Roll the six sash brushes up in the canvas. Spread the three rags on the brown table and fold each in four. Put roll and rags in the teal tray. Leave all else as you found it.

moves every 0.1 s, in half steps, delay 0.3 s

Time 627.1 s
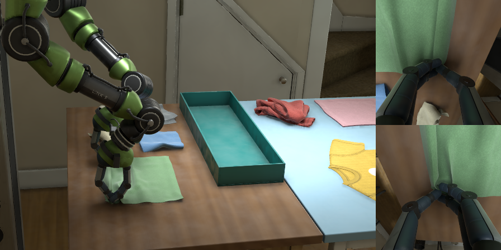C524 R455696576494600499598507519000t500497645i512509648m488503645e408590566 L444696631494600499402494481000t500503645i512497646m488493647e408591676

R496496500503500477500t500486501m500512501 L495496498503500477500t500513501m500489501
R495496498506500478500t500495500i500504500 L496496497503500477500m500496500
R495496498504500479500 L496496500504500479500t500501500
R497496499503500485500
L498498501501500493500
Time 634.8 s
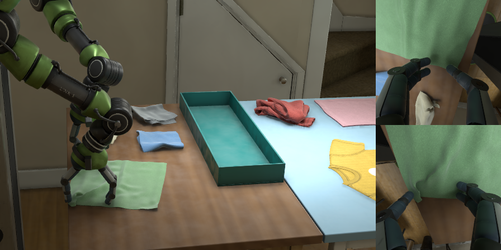C524 R443697574501600500600499509080t500445644i512542647m488541646e395586564 L436689628514599502402514484030t500524646i512477647m488477647e397591688

Ri500490499m500489499
Rt500505500i500493500m500492500
Rt500501501m500495501
Ri500498501
Ri500499501
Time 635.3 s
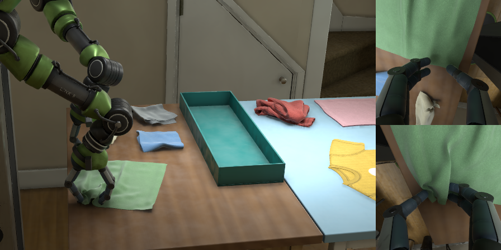C524 R442698574501600500600499509034t500472644i512524645m488523645e395586564 L436689628514599502402514484030t500524646i512477647m488477647e397591688

Rm500499501
hold
R500502500t500499501
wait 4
R498496501m500501500
R498486501501500497500i500503501m500504501
R500474500i500505501m500507501
R500464500502500495500i500506500m500507500
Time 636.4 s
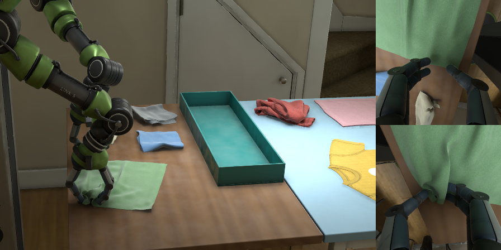C524 R443697574501600500600499509032t500472645i512522646m488520646e395586564 L436689628514599502402514484030t500524646i512477647m488477647e397591688

R500458500501500493500i500504500
R498458501501500490500m500502500 L498500501
R498470501
hold
hold
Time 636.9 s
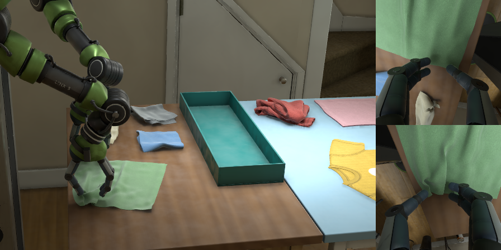C524 R443690575505600501599495509039t500471645i512528646m488528646e388583563 L436689628514599502402514484030t500524646i512477647m488477647e397591688

hold
hold
hold
R511496499500502500500t500508500i500492500m500491500 Lt500508500i500492500m500492500
R526492497500504500500t500512500i500488500m500488500 Lt500510500i500490500m500490500
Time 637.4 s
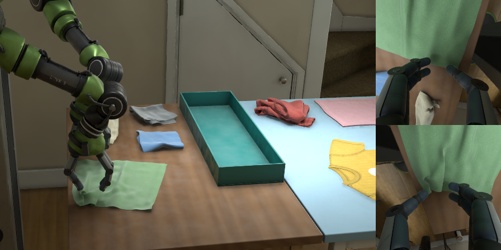C524 R443688575507600501599493509040t500471645i512528646m488528647e386583562 L436689628514599502402514484030t500524646i512477647m488477647e397590688

R545488495500506500500t500512500i500488500m500488500
R558486493500508500500t500502500i500499500m500498500
R567488492501510502500t500506498i500496499m500495499
R569490491499510503500t500501500i500499500m500499500 L501500497
R570496493499510503500t500506499i500495499m500495499 L499496487499500498500
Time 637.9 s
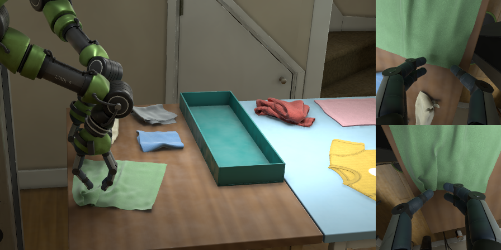C524 R449686574507600501600493506017t500483646i512517647m488517647e390584566 L436689628514599502402514484049t500534646i512467647m488468647e397590688

R570500493499508503500t500509497i500493498m500493498 L500492472497500495500
R568506494499508503500t500500501i500499500m500499500 L501488453492500491500
R567512492499508503500t500502499i500497499m500497499 L502486439490502487500
R561524493500508504500t500496502i500501501m500502501 L504486429489502485500
R554534495500508504500 L504486426489502485500
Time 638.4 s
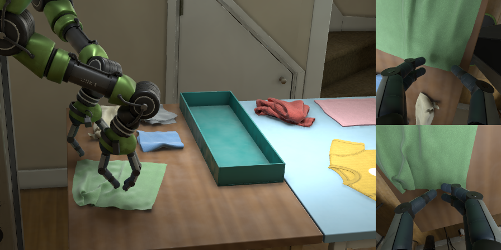C524 R465686572505600501600495498005t500490644i512512645m488511645e404589569 L436688624517599501403517484050t500534646i512467647m488467647e398591688

R536538495 L504488426489502488500
R520534498499504503500 L504490426489502488500
R506522499 L503492427489502488500
R500510500 L503494425489502488500
L503496425490502490500
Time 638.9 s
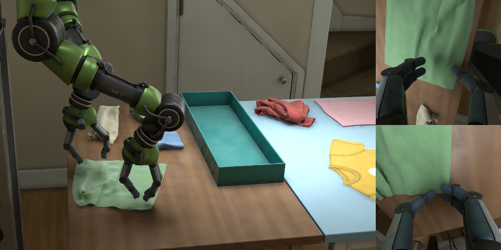C524 R475693571502600501600498493010t500486645i512513646m488513646e419591570 L437685607527596493405526484050t500534646i512467647m488467647e402591683

L505498424490502490500
L504500426491502489500
L504504426491502489500
L506506425492502491500
L505510428492502493500
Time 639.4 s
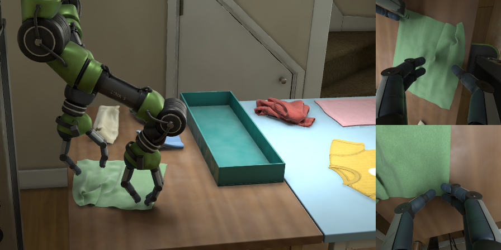C524 R476694571501600500600499493010t500486645i512513646m488513646e420591570 L439684590535592485407533483050t500534646i512467647m488467647e406591674

L505512440493502495500
L503512457
L502508476
L500504491499500498500
hold
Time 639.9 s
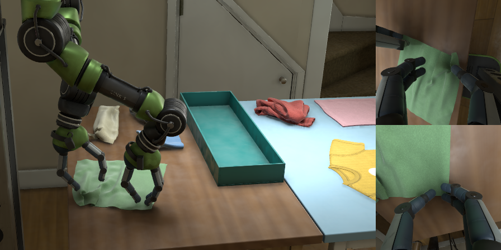C524 R476694571501600500600499493010t500486645i512513646m488513646e420591570 L441687575540589480409537482050t500534646i512467647m488467647e410590662

hold
hold
L498498501
hold
L498498501
